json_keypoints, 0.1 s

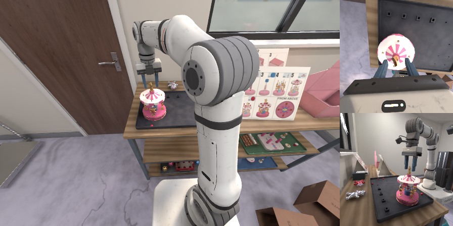R 525 225 207, 0 -1 -100, 22 -97 1, 48. Base. Camera 5 147 518, 71 -3 -71, -4 -100 0
{"arm": {"points": [524.0, 226.2, 326.6, 517.0, 258.6, 206.4, 532.1, 192.2, 206.9]}, "base": [0.0, 0.0, 0.000]}

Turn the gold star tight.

{"arm": {"points": [524.1, 225.3, 327.4, 521.6, 238.2, 207.3, 527.6, 210.7, 207.5]}, "base": [0.1, 0.0, 0.000]}
